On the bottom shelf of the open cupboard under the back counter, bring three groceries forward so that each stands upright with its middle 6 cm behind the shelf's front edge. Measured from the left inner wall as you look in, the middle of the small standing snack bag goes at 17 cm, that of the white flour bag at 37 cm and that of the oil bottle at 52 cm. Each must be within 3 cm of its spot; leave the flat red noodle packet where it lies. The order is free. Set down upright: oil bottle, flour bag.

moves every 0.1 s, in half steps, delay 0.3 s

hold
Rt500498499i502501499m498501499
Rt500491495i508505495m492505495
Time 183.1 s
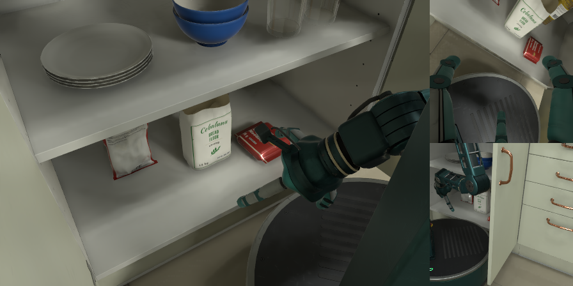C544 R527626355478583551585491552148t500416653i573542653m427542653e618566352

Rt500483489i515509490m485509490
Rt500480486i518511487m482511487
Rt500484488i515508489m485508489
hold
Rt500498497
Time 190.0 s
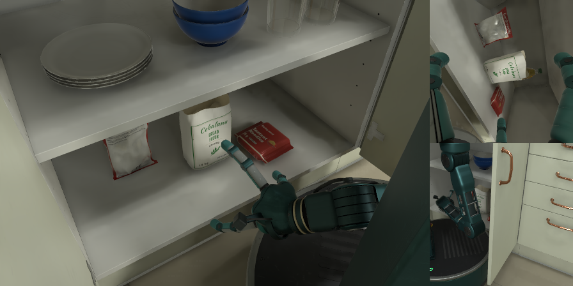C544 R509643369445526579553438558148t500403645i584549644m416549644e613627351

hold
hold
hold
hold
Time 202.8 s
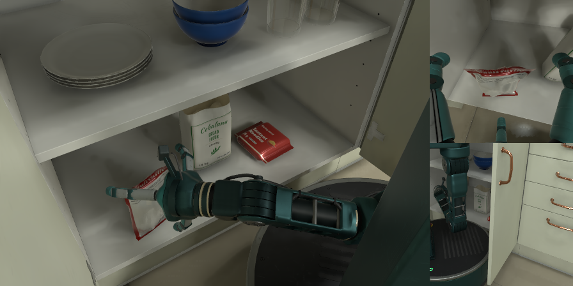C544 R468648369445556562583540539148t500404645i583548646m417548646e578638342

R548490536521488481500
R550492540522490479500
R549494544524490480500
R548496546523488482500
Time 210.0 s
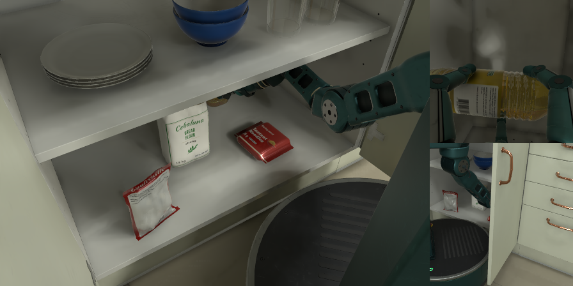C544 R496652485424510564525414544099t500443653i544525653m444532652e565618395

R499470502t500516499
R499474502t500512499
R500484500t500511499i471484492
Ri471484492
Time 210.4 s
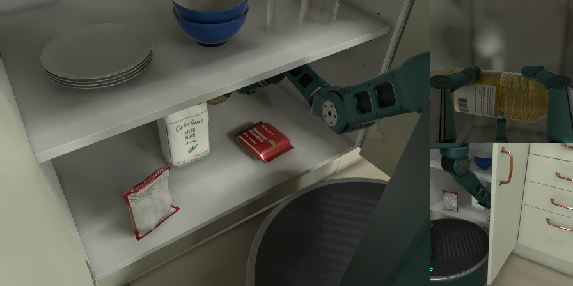C544 R497650486424510564526414544092t500451653i541524652m442533652e565619394

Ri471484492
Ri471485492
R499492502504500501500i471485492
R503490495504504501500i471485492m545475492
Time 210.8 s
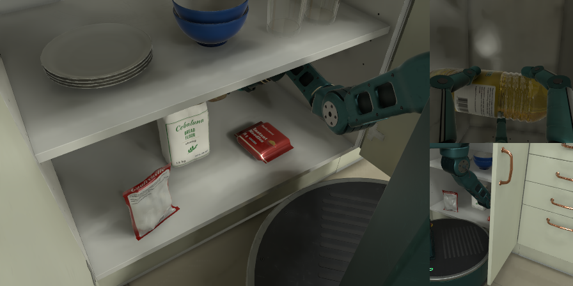C544 R497648486424510564526414544092t500451653i541524652m442533652e565619394

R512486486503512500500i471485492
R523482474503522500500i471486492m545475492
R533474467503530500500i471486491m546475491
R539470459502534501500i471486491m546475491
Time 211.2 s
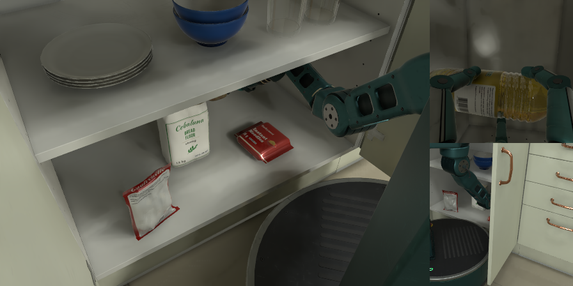C544 R497647486424509565527414543092t500451653i541524652m442533652e566619393

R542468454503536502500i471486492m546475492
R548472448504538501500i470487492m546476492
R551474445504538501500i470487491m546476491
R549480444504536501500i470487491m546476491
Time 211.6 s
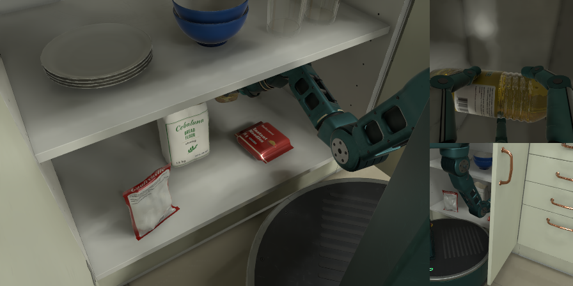C544 R505643478442510581536414537092t500452653i541524652m442533652e568629379

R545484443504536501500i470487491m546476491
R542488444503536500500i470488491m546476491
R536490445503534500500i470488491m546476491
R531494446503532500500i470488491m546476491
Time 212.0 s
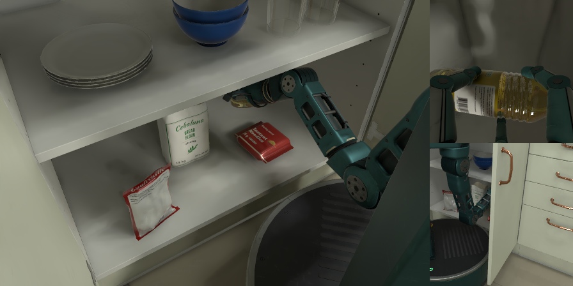C544 R516640466466510594544414525092t500452653i541524652m442533652e572636362

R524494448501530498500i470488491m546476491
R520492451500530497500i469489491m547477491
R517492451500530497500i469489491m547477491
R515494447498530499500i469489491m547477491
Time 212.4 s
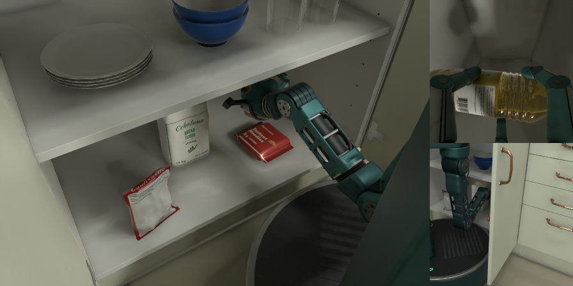C544 R524640456487510599549414515092t500452653i541524652m442534652e576638350

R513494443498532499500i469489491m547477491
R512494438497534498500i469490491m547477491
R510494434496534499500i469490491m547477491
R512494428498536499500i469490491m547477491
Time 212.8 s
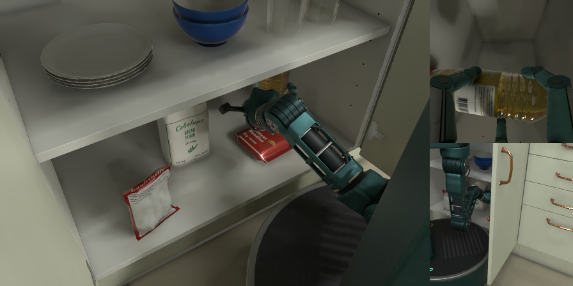C544 R528639445509512599552415506091t500452653i541524652m442534652e578638346

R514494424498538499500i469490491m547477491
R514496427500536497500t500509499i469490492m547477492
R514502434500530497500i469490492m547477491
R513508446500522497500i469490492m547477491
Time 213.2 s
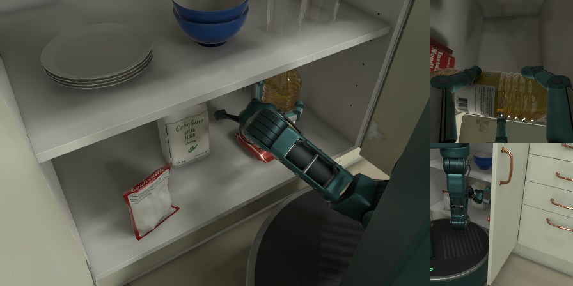C544 R532639428537516592552415493091t500452653i541524652m442534652e576638346

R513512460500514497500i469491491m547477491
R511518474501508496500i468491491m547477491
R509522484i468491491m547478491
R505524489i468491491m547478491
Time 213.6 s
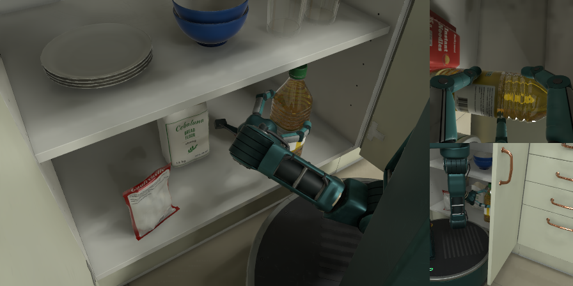C544 R535641415553517583551415484091t500452653i541524652m442534652e573638345

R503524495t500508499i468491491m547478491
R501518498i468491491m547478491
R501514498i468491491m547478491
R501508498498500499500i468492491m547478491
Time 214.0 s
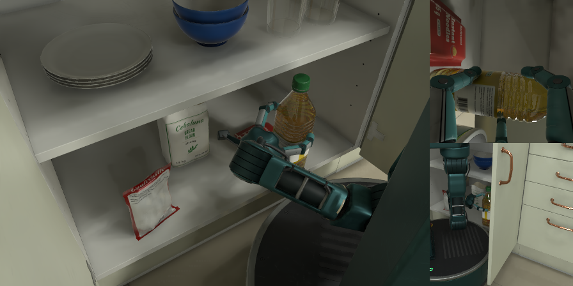C544 R537646412556516582550415483091t500452653i541523652m442534652e575638344

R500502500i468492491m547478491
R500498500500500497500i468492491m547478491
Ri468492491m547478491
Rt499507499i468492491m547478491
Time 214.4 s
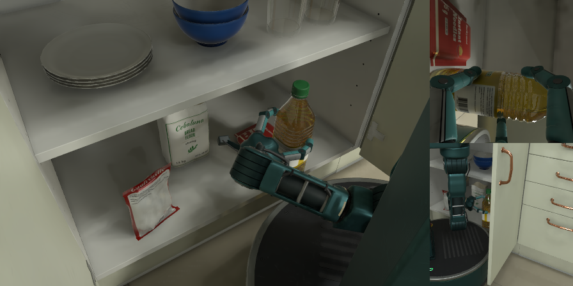C544 R537649411556516582550415483091t500452653i541523652m442534652e576638344

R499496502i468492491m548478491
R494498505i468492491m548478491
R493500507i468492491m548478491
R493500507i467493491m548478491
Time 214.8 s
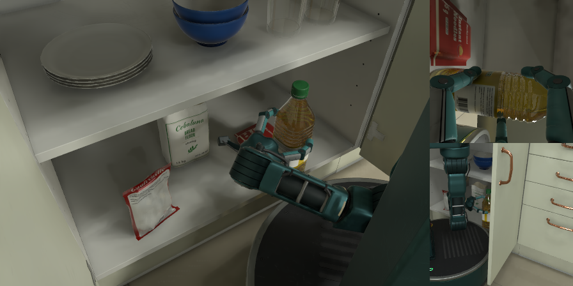C544 R537650412556516582549415483091t500452653i541523652m442534652e576638344

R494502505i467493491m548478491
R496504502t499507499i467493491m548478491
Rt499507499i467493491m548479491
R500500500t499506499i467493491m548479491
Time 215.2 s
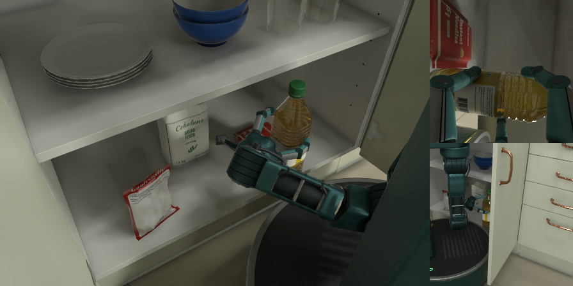C544 R535650413556516581549415483091t500452653i541523652m442534652e574638344

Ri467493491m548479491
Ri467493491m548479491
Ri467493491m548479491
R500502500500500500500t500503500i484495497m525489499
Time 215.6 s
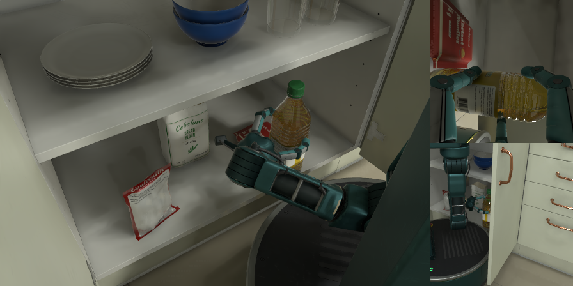C544 R535651413556516581549415483092t500452653i541524652m442534652e574638345

Rt500500501i499500500m500500501
R501502498t500499500i501500500m499500500
Rt500498500i501501500m499500500
Rt500497500i501501500
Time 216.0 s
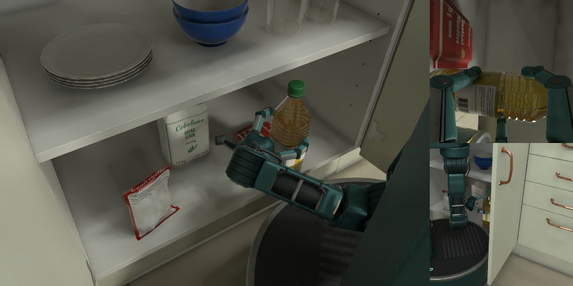C544 R535651414556516581549415483093t500452653i541524652m441534652e574638345

Rt500496500i502501500m499501500
Rt500486499i511506500m494504500
Rt500479498i518511499m489506500
Rt500480499i522513498m487508498
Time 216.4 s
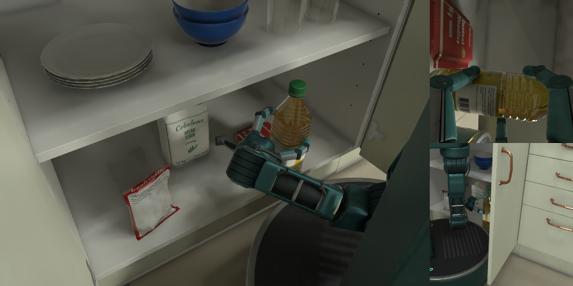C544 R535651413556516581549415483097t500450653i544525653m439535652e574638345

Rt500483500i517510499m486508495
Rt500488501i513508500m486508492
Rt500490499i508505499m490506492
Rt500494499i504502500m495503496
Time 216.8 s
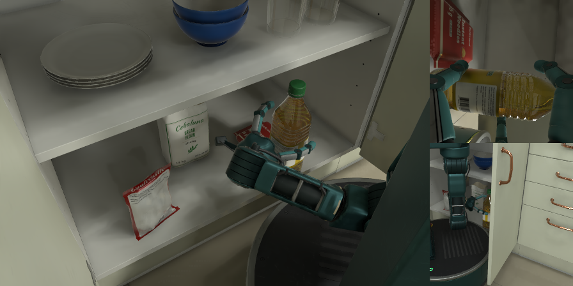C544 R535651413556516581549414483138t500427652i564537652m426542651e574638345

Rm499500500
Rm502499502
Rm504498503
Rm504498503
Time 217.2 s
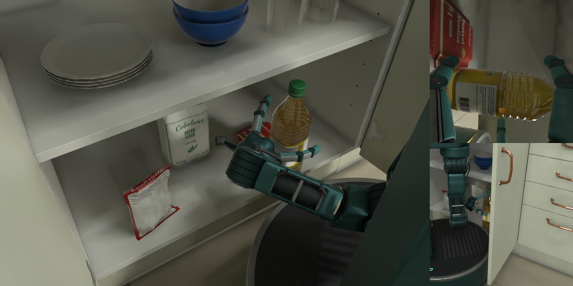C544 R535651413556516581549414483148t500414652i575543651m415549644e574638345

Rm504498503
Rm504498503
Rm504497503
Rm505497503
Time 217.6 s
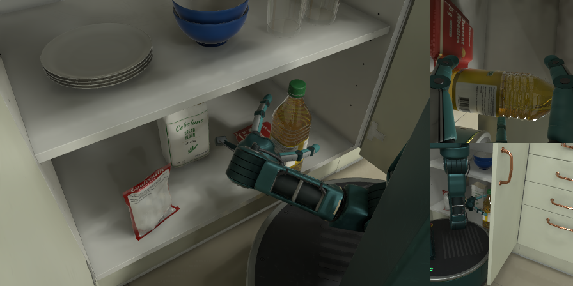C544 R535651413556516581549414483148t500414652i575543652m419547647e574638345

hold
hold
hold
hold
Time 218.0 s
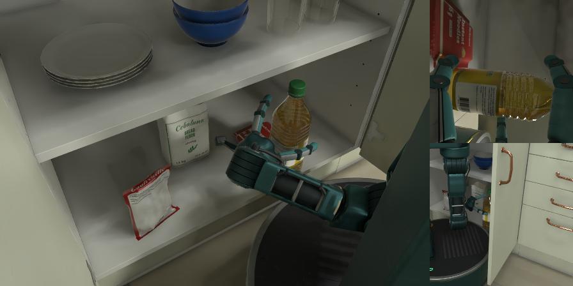C544 R535651413556516581549414483148t500414652i575543652m423544650e574638345

hold
R489494485
R477486470
R471480458
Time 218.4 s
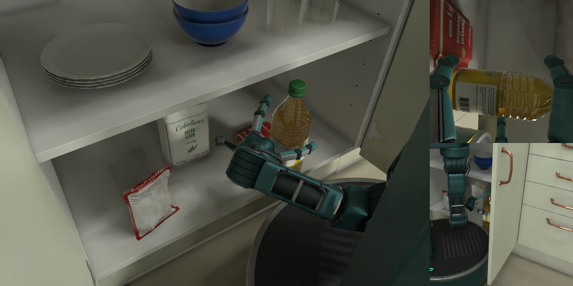C544 R535651413556516581549414483148t500414652i575543652m425543651e574638345

R466480454499500502500
R464482458498498506500
R464488468498498513500t500499499i501500499m499500500
R465496483497496522500
